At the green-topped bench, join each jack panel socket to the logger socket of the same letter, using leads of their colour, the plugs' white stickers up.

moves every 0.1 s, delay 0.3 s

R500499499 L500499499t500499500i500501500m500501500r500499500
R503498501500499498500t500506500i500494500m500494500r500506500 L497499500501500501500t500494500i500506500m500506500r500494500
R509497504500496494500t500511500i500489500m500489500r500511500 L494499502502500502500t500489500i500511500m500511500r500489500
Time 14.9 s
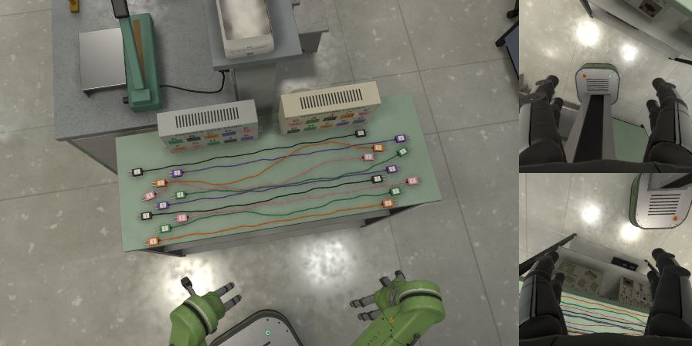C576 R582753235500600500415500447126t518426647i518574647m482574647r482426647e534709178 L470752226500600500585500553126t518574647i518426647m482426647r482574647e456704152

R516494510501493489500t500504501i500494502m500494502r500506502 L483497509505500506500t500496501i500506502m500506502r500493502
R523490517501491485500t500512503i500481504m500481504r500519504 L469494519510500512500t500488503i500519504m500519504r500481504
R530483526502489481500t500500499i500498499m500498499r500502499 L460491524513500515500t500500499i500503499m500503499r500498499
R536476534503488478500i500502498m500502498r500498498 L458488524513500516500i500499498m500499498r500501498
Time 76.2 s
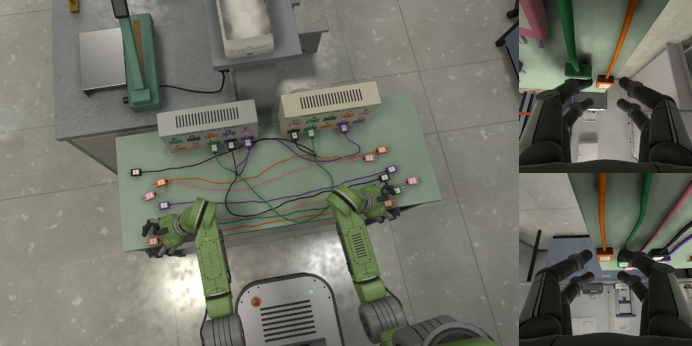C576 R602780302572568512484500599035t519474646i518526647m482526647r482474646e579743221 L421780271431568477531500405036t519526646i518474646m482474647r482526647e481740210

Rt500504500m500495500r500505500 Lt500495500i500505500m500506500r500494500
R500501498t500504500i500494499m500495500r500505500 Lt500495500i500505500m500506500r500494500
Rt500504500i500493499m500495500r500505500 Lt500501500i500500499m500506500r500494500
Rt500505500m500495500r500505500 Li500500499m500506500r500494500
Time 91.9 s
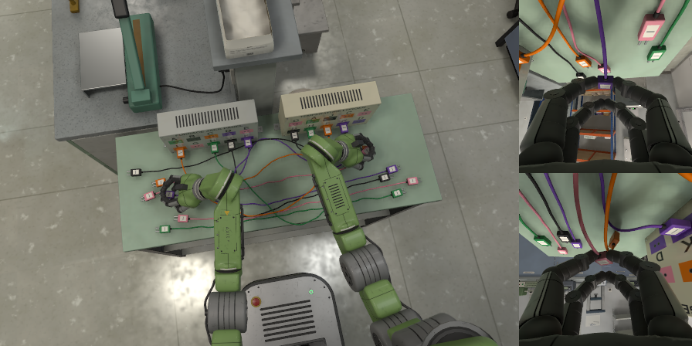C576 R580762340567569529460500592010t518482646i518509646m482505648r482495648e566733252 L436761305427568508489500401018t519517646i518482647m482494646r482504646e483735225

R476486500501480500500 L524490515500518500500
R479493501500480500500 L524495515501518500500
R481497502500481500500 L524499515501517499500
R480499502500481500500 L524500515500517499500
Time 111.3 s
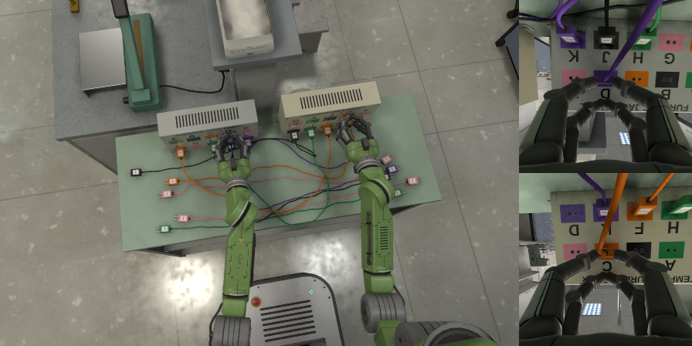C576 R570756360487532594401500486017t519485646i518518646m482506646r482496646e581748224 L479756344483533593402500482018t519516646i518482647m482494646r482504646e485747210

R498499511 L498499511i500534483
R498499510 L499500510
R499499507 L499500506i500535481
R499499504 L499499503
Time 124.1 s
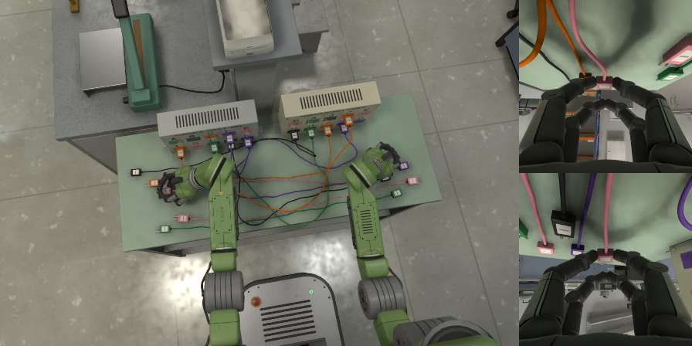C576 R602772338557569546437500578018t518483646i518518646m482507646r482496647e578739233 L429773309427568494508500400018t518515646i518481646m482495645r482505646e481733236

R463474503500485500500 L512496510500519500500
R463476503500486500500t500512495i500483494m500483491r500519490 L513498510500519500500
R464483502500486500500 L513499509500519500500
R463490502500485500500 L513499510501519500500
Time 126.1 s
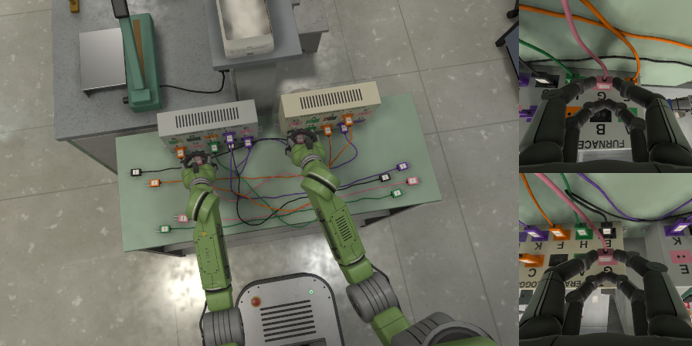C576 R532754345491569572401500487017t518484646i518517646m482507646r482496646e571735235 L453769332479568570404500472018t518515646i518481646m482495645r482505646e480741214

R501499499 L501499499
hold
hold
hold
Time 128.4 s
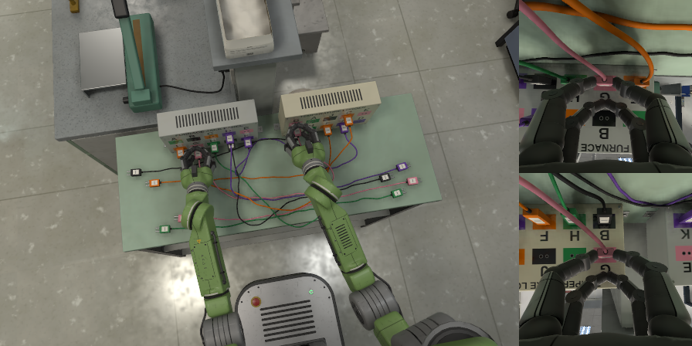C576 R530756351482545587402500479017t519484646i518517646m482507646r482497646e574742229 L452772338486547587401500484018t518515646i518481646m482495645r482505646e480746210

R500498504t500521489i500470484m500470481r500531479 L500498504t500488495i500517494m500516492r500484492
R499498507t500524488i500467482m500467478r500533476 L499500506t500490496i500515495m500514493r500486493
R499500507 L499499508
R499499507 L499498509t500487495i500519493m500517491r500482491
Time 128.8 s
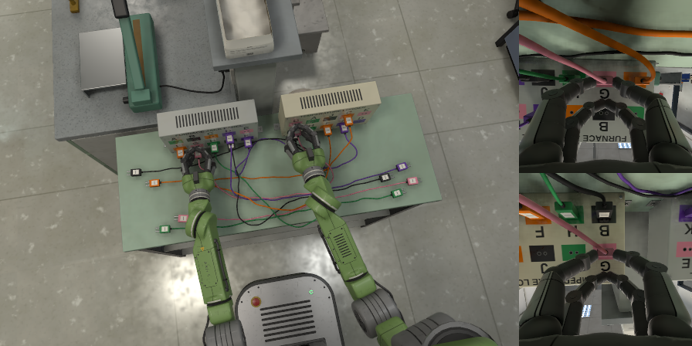C576 R530756351480532592402500478017t519484646i518517646m482507646r482497646e576746224 L452772338484535592401500483018t519515646i518481646m482495645r482505646e481749205

R499499508 L499499509t500485493i500522490m500521488r500479488
R498499509 L499499509t500482492i500525489m500524486r500476486
L499499509t499480490i500528487m500527483r500473483
R499500507 Lt499478489i500531485m500529481r500470480
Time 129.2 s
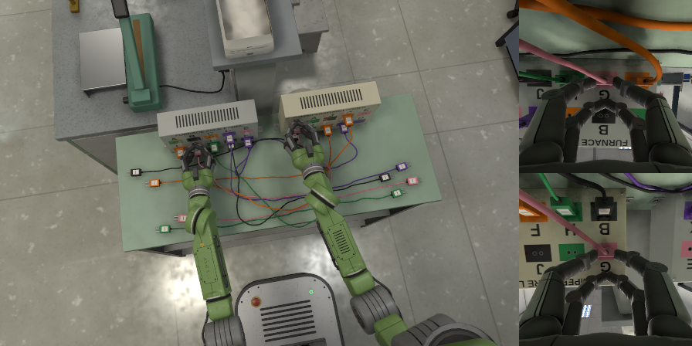C576 R530756354480532592402500478017t519485646i518517646m482506646r482497646e575746227 L451772340484535592401500483018t519515646i518481646m482495645r482505646e481749208

R499500503 L500499504t499477488i500532484m500531479r500469479
R500500500 L501499501t500478489
R500500500 L500499501
R500500500
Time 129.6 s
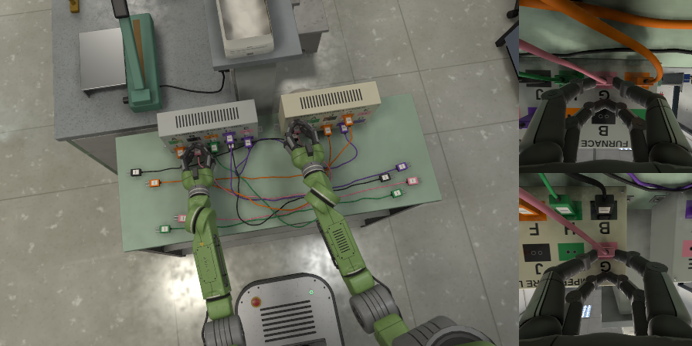C576 R530756354480533592402500478017t519485646i518517646m482506646r482497646e574746228 L451772340484536592401500483017t519514645i518482645m482495645r482505645e480749209

hold
hold
hold
hold
hold
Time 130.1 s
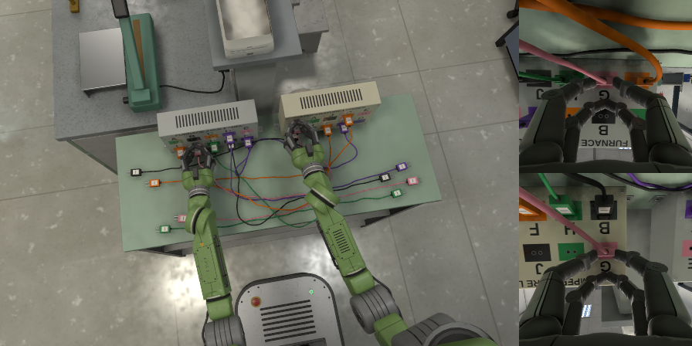C576 R530756354480532592402500479017t519484646i518517646m482506646r482497646e575746227 L451772340484535592401500483017t519514645i518482645m482495645r482505645e481749208

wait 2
Rt499519491i501473487m500473484r500528482 L501499501t499482492i501527489m500525485r500475485
Rt500507497i500489496m500489495r500511494 L501499500t500493497i500511497m500510495r500490495
R500499498t500499500i500500501m500501500r500499500 L501498499t500501500i500500501m500499500r500501500
R501497498500500500500i500501500 L501497499500501500500i500499500
R502495495496501499500t500499500i500502500m500501500r500499500 L501493496497501499500t500501500i500498500m500499500r500501500
R502492491492501498500t500499499i500502499m500502499r500499499 L502489491493500499500t500501499i500498499m500499499r500501499
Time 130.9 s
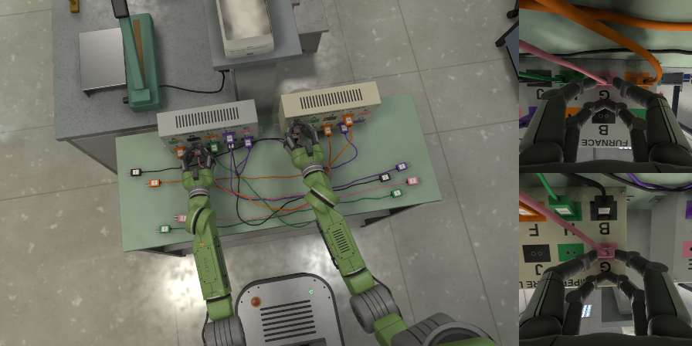C576 R530756354480532592402500479018t519483646i518518646m482507646r482496647e575746227 L451772340484535592401500483018t519515646i518481646m482494645r482505646e481749208

R504490485488500497500t500495500i500504500m500505500r500495500 L503486485488498498500t500504500i500495500m500494500r500505500
R508492480486500497500t500489500i500510500m500516500r500484500 L502485480486497497500t500510500i500490500m500483500r500517500
R515494479487504498500t500491500i500508500m500515500r500481500 L500489478487493497500t500508501i500492501m500483501r500517501
R522498481489509498500t500496501i500504500m500512500 L497495479489488498500t500504501r500513501
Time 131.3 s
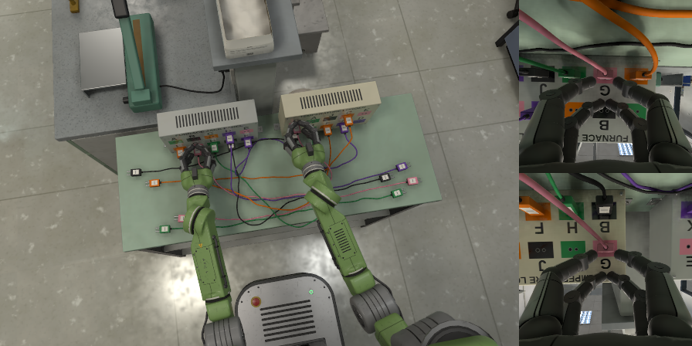C576 R530754352481540590402500479023t519481646i518520646m482510646r482494646e575744227 L452769338485542590401500483023t519518646i518479645m482492645r482508646e481748207

R529500486491513499500t500501501i500499500 L493498483491484498500i500500501
R534500490493517500500 L489499488493483498500i500502500r500503500
R538500494494519500500r500498500 L486500493494482498500i500503500
R540500496494520500500 L485500496494482497500m500499500
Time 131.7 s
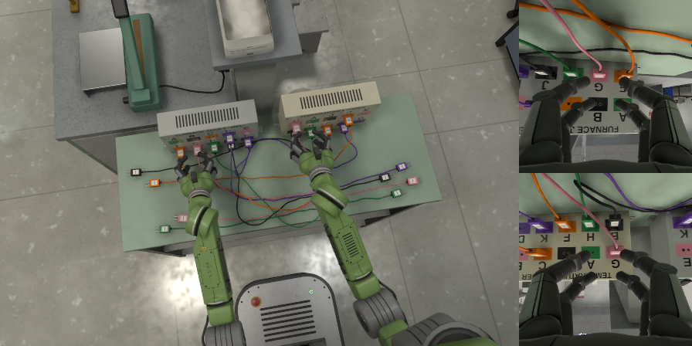C576 R538753343490556582401500487040t519472646i518528646m482525646r482476646e576740225 L451766329476557578404500470040t519526647i518471646m482476646r482524646e482744206

R541499497494520500500 L485499496495482497500
R541499496495520501500 L485499496496482497500
R541499496496519501500 L485499495497482498500
R542500495496519501500 L485499495498482499500
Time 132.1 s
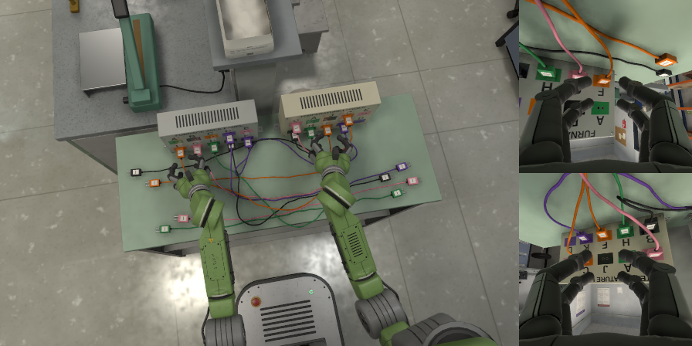C576 R555753341511563577401500515037t519474647i518526646m482526646r482474646e576738225 L444766326460565564416500446037t519526647i518473646m482474646r482526646e482742210

R542499495498520501500 L485499495499482500500
R542500495499520500500 L485499495500483500500
R542500495499520499500 L485500495500483500500
R542501494500520499500 L485500495500482500500
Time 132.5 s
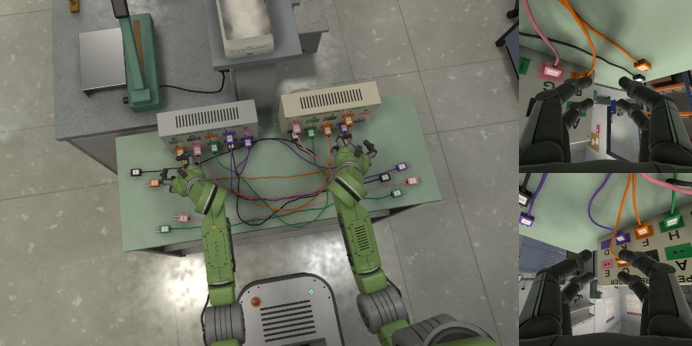C576 R573753339531568567409499542036t519474647i518526646m482526646r482474646e576736227 L437766324446568549433500426036t519526647i518473646m482474646r482526646e481739217

R541505494500520500500 L485499495500482500500
R541510494500520500500 L486499494500482500500
R540515494500520500500 L486499494500482500500
R538519494500519499500 L486500495500483500500
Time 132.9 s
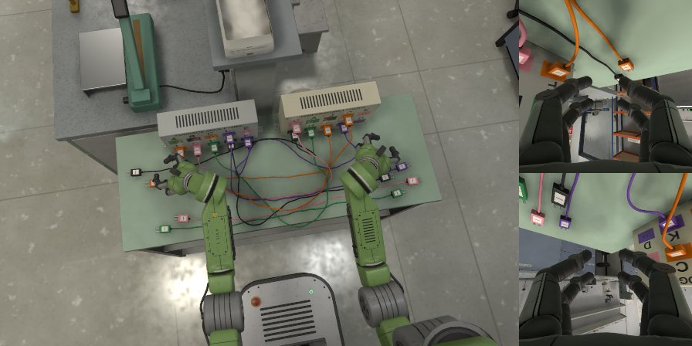C576 R592754337549568554426500567036t519474647i518526646m482526646r482474646e577735230 L430767321435569533455500411036t519526647i518473646m482474646r482526646e480737224

R532520494500519499500 L488501496500483500500
R525520494500520500500 L490504496500482500500
R517521495500519500500 L493508497500483500500
R511519496500518500500 L496511497500484500500
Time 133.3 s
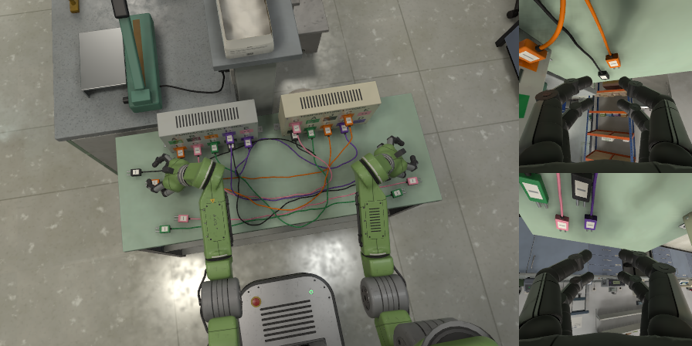C576 R610762334563568538448500586036t519474647i518526646m482526646r482474646e578735235 L424767319429568515479500402036t519526647i518473646m482474646r482526646e479734232

R505514496500514500500 L499510498500488500500
R501508497500509500500 L500506498500493500500
L500502498500497500500
hold
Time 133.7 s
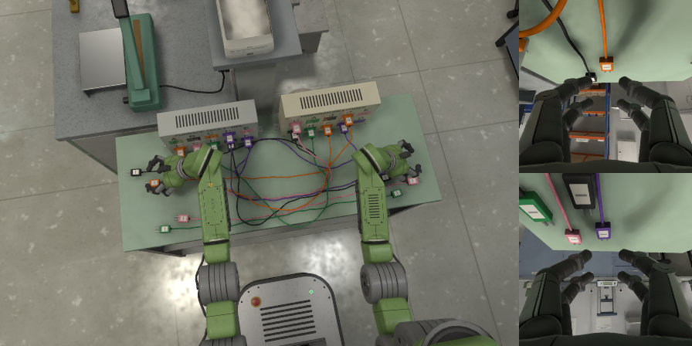C576 R616769332570568521471500596036t519474647i518526646m482526646r482474646e579735243 L421770318427568499502500400036t519526647i518473646m482474646r482526646e478731242

R500499499
hold
R500500499 L500500499
R499502499500498500500 L497504499500499500500
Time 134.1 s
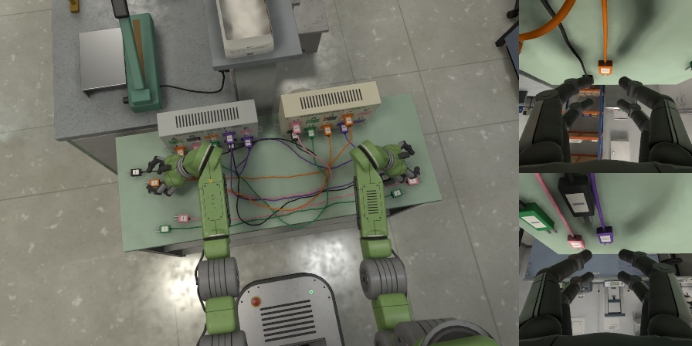C576 R617772332572568515479500598036t519474647i518526646m482526646r482474646e578735245 L421772317427568494509500400036t519526647i518473646m482474646r482526646e477730244

R497504498500495500500 L495508499
R497510497501493500500 L494513499500499500500
R498516497501492500500 L495516499
R500516498500495500500 L497513499
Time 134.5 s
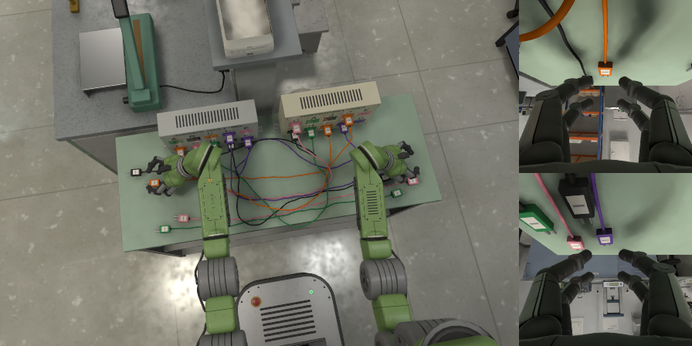C576 R616773332571568517477500597036t519474647i518526646m482526646r482474646e578735245 L420773317427568493509500400036t519526647i518473646m482474646r482526646e477730244

R501513499500498500500 L499508499
R501507500500499500500 L500505499
hold
R500500499
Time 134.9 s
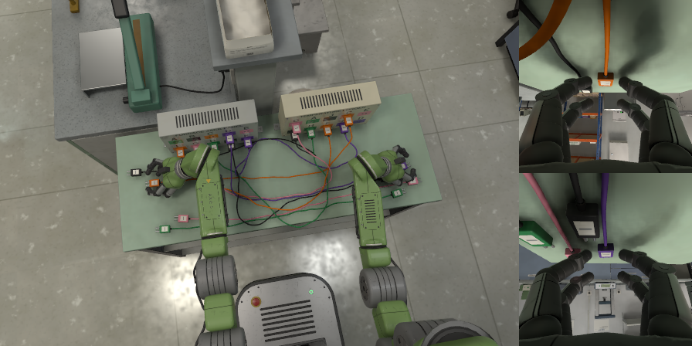C576 R616779331569568523469500595036t519474647i518526646m482526646r482474646e579738240 L418779317427568493510500401036t519526647i518473646m482474646r482526646e476731245

hold
Rt500503499i500498500m500498500r500502500 Lt500497499i500502500m500502500r500498500
Rt500506500i500496500m500495500r500505500 Lt500494499i500505500m500504500r500495500
Rt500505500i500496500 Lt500495500
Rt500505500i500496500m500495500r500504500 Lt500496500i500505500m500504500r500496500
Rt500505500i500496500m500495500r500504500 Lt500496500i500505500m500504500r500496500
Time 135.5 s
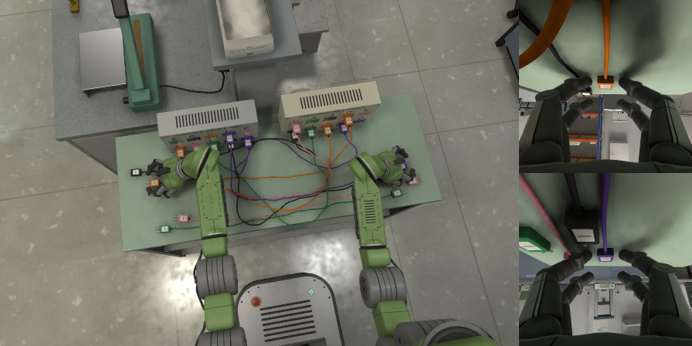C576 R616780332569568523468500595036t519474647i518526646m482526646r482474646e579739240 L418780317427568493510500400036t519526647i518473646m482474646r482526646e476731245

Rt500505500i500496500m500495500r500504500 Lt500496500i500505500m500504500r500496500
Rt500505500i500496500m500495500r500504500 Lt500496500i500505500m500504500r500496500
Rt500501500i500499500m500495500r500504500 Lt500501500i500500501m500504500r500496500
Ri500501500m500495500r500504500 Li500499500m500504500r500496500
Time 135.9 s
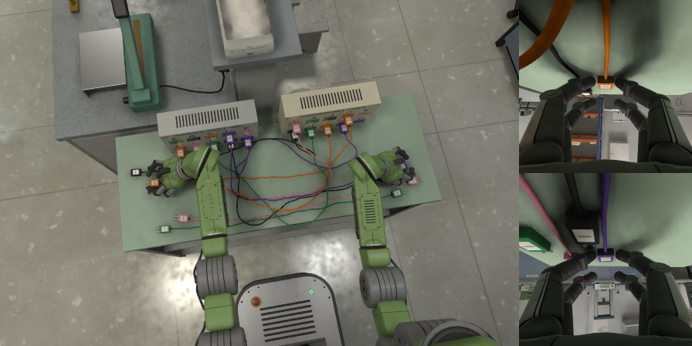C576 R616780332569568523468500595026t519480647i518522646m482521646r482479646e579739240 L419780317427568493510500400026t519520646i518478646m482478646r482521646e476731245

Rm500495500r500504500 Lm500504501r500496501
Rm500495500r500504500 Lm500504500r500496500
Rm500495500r500504500 Lm500505500r500495500
Rm500495500r500505500 Lm500505500r500494500
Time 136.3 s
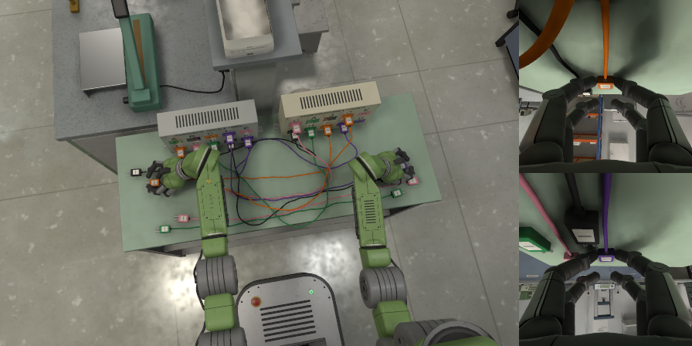C576 R616780332569568523468500595022t518483647i518521647m482514646r482484646e579739240 L419780317427568493510500400022t519519647i518480647m482484646r482516646e476731245

Rm500495500r500505500 Lm500505500r500495500
Rm500496500r500505500 Lm500505500r500494500
Rm500497500r500505500 Lm500505500r500495500
Rt500502499i500498499m500498499r500501499 Lt500496499i500506498m500506497r500494497
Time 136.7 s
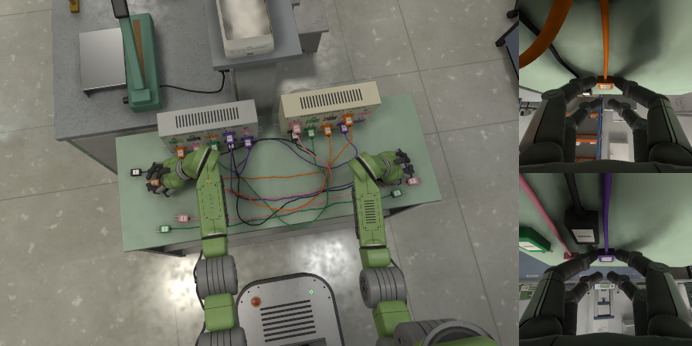C576 R616780332569568523468500595022t518483647i518521647m482508647r482489646e579739240 L419780317427568493510500400023t519519646i518480647m482489647r482511647e476731245

Rt500511496i500485495m500486493r500513493 Lt500489497i500516495m500514493r500486493
Rt500520491i500473488m500474484r500525485 Lt500488496i500518494m500516492r500484491
hold
R500499499t500511496i500484495m500485492r500515493 L500499499
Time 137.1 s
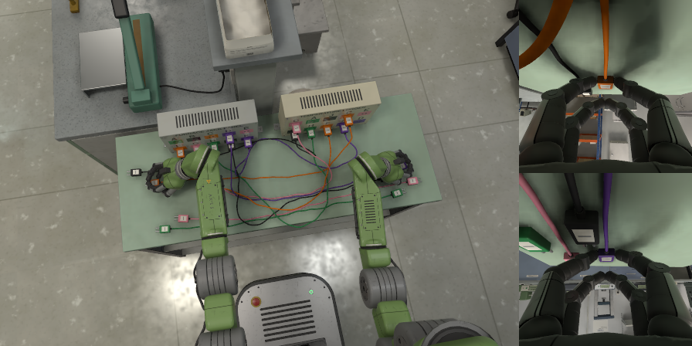C576 R616780332569568523468500595022t518483647i518521646m482506647r482492647e579739240 L419780317427568493510500400022t519518646i518480646m482493647r482506647e476731245

R500494499t500510496i500485495r500514493 L500494499t500488495
R499488499500499500500 L500488499500501500500
R498481500500496500500 L503481499500504500500
R496476501500492500500 L507476500500508500500
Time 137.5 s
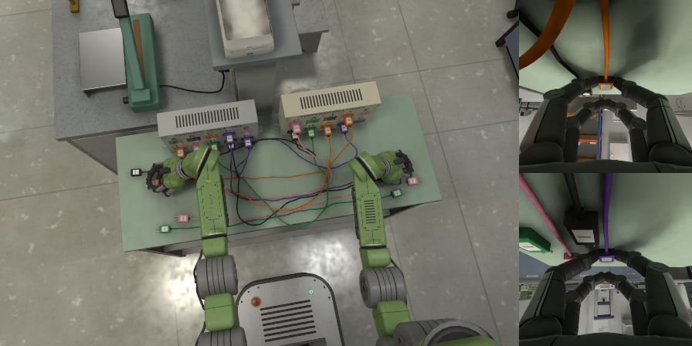C576 R616780332569568523468500595018t518485646i518519646m482504646r482493646e579739240 L419780317427568493510500400018t519517646i518483646m482494646r482505646e476731245

R494475501500488500500 L512474502500512500500
R491477502501485500500 L516474503500516500500
R489484504501483500500 L520474503500518500500
R487491506500482500500 L523474504500518500500
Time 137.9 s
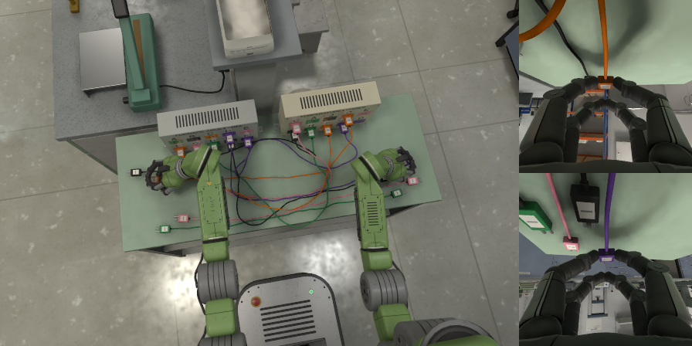C576 R614772332567568529460500592018t518485646i518519646m482504646r482493646e579737238 L421771318427568499501500400018t519517646i518483646m482494646r482505646e477731243

R486496506500483500500 L525474506500518500500
R486498506500483500500 L525476506500519500500t500489496
R486499506500482500500 L525481506500519500500
R486499505501482500500 L525486505500518500500
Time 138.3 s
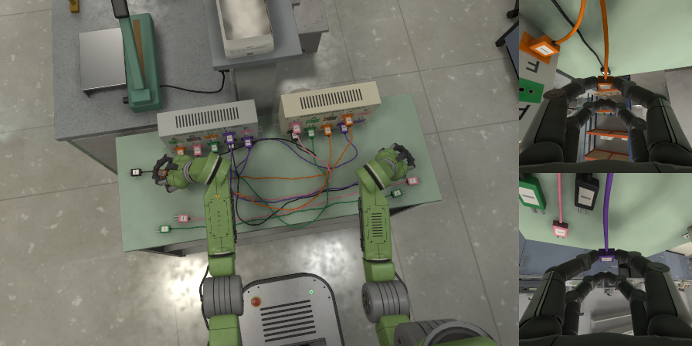C576 R610766335559568543441500580018t518485646i518519646m482504646r482493646e579737232 L428761320429569516478500402018t519517646i518483646m482494646r482505646e480732234

R485500505501483500500 L525492505500518500500
R485500505500483500500 L525497505501518500500
R486499506500483500500 L525500505500519500500
R486499506500483500500 L525500505500519500500
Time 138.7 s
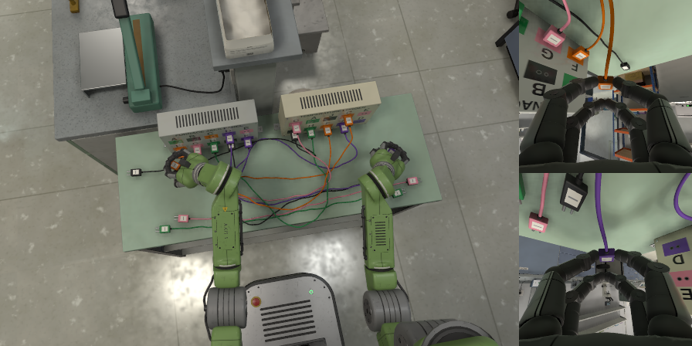C576 R602766338544568559420500560018t518485646i518519646m482504646r482493646e580738227 L441753324437569537449500414018t519517646i518483646m482494646r482505646e483732228

R486500505500482500500 L525499506500518500500
R486499505500482500500 L525499506500518500500
R486499507500483500500 L524500506500519499500
R486500510500483501500 L522500507500519499500
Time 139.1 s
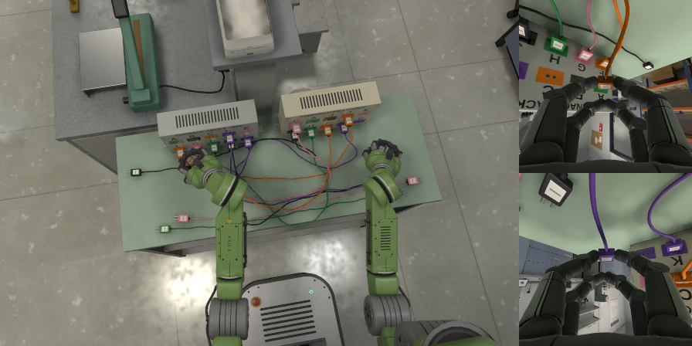C576 R596766341528568568407500538018t518485646i518519646m482504646r482493646e581739224 L452753327450568553427499432018t519517646i518483646m482494646r482505646e484735221

R487502514500482501500 L517501508500518500500
R488504518500482500500t500512495i500483493m500484491r500516492 L513501510501518500500
R491508520500483500500 L508504509500518499500
R494511519501485500500t500514494i500479492m500480489r500519490 L504506508500517499500
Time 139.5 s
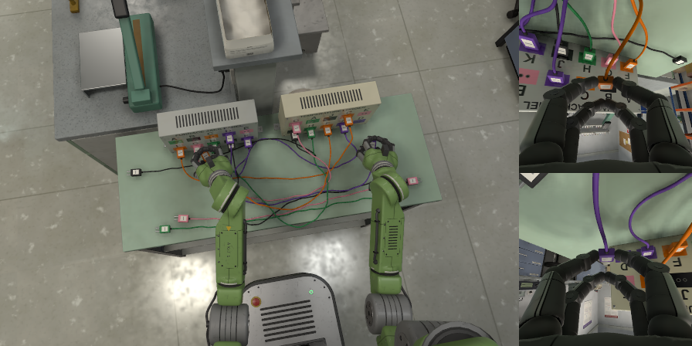C576 R589766346509569572401500512018t518485646i518519646m482504646r482493646e581739224 L463752331467569565411500454018t519517646i518483646m482494646r482505646e484736218

R497509514501488500500t500517493i500476490m500477487r500523488 L502505505501513500500
R498506507500492500500t500519491i500473488m500474484r500526485 L500503502501508500500
R499502502t500517492i500475489m500476485r500524486
Rt500510496i500484494m500485492r500515493 L500500498500501500500
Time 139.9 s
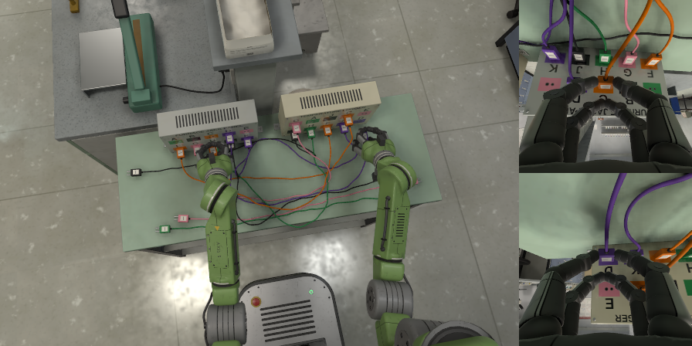C576 R585770354493568573400500491018t518485646i518519646m482504646r482493646e583739232 L467754335483569570403500476018t519517646i518483646m482494646r482505646e482736218

Ri500485495m500486493r500514493
hold
R500500500 L499500500
R501502503500499500500 L498502503
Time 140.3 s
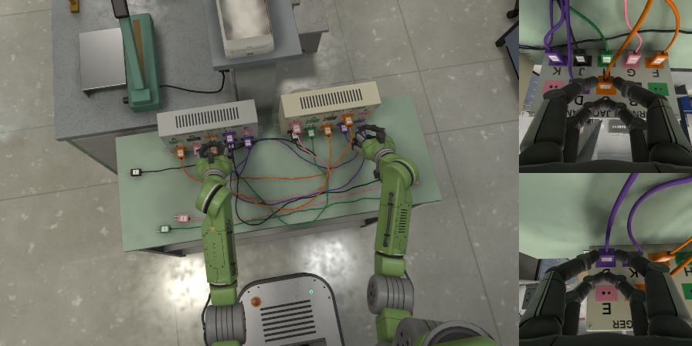C576 R584771356488568572401500483018t518485646i518519646m482504646r482493646e583740235 L467755336488568572401500483018t519517646i518483646m482494646r482505646e482737218

R501504507 L497504506501501500500
R500503508 L497503506
R499500507 L498500506
R499499505 L499499505
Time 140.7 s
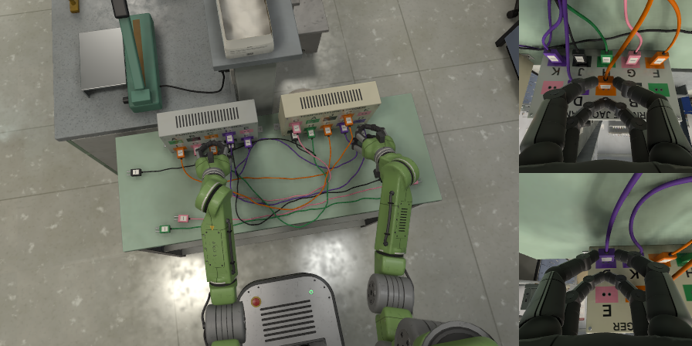C576 R585772357487569572402500483018t518485646i518519646m482504646r482493646e583740235 L466756337488568572401500484018t519517646i518483646m482494646r482505646e482737218

R499499504501500500500 L499499504502500500500
R499499502507500501500 L499500502508500501500
R499499500513500502500 L499500500514500502500
R500499498517500503500t500512495i500483493m500483491r500516492 L500499498517500503500t500488495i500518493m500517491r500483491
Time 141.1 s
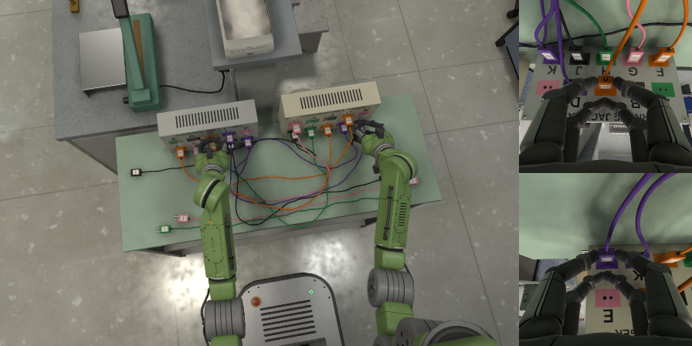C576 R584773360487568572402500483018t518485646i518519646m482504646r482493646e584739239 L466757340488568573401500484018t519517646i518483646m482494646r482505646e481737221

R500499497519500503500 L500499497519500503500t500489496i500516494m500515492r500485492
R500501497519500503500 L500501497520500503500
R501501497518500503500t500510496i500485495m500485492r500514493 L500501497519500503500t500488495i500518493m500517491r500483491
R501499499512500502500 L500500499512500502500t500489496i500516494m500515493r500485492
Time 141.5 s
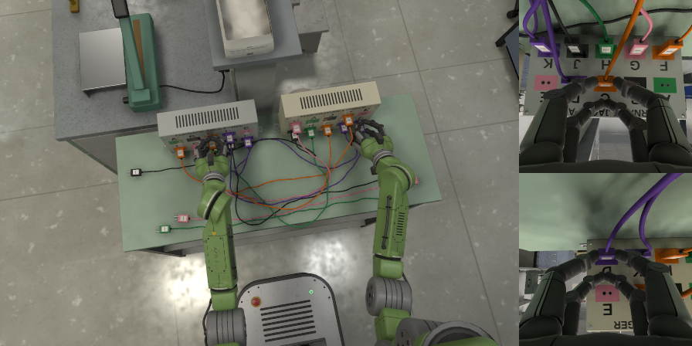C576 R584772361485553583402500482018t518485646i518519646m482504646r482493646e583743233 L465756340487551585401500484018t519517646i518483646m482494646r482505646e482742214

R500498502 L500499501t500486495i500519492m500518491r500481490
R499499505t500512495i500483494m500483491r500516492 L499499503t500489496i500516494m500515493r500485492
R498500506t500510496i500484494m500485492r500514493 L499499506
R498499507t500511495i500483494m500484491r500516492 L499499507
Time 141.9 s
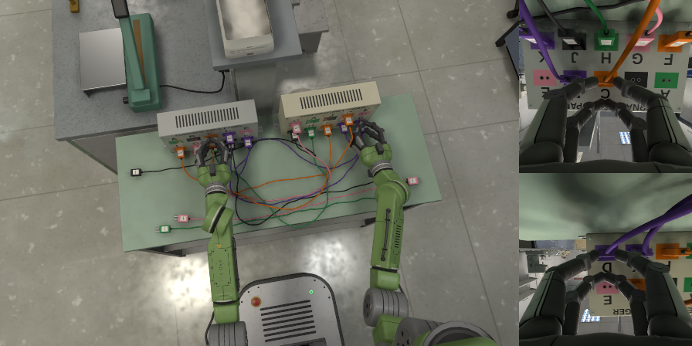C576 R584772361484534592402500482018t519485646i518519646m482504646r482493646e583749226 L465756340485532593401500484018t519517646i518483646m482494646r482505646e483747206

R498499508t500514494i500479492m500480489r500519490 L499500508t499488495i500518493m500517491r500483491
R498499509t500516493i500476490m500477486r500523487 L498500510t499486494i500521491m500520489r500480489
R498500511t499518492i500472488m500474484r500526485 L498500511t499483493i500524490m500523487r500477487
R498500511t499520490i500469485m500471481r500528482 L498500511t500481492i500527488m500526485r500474484
